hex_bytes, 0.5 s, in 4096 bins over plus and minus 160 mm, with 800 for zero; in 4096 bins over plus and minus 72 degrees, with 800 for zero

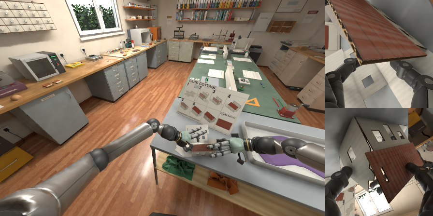R 290 557 343, -77 53 36, -61 -44 -66, 89, tips 0 -54 144, 23 103 129, 0 52 147, -23 103 129. L 201 603 371, 77 64 8, -51 68 -52, 38, tips 0 28 144, 23 -101 130, 0 -28 146, -23 -101 130. Base. Camera 1499, 0 64 77, 100 0 0

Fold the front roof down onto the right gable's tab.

7D180386682F7F68664E880081080C8008008008008008008008008008008008008008008008BC800800800800800800800800800800800800800800800
